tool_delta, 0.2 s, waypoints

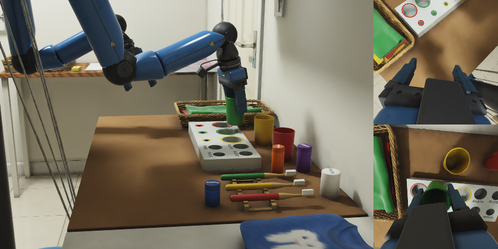R 154 337 1393, 20 98 8, 36 0 -93, 60. L -152 291 1517, 40 82 -41, -71 -1 -70, 94. Base. Camera 447, 0 27 96, 100 0 0

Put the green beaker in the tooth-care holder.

R480506501500500500496 B500500500
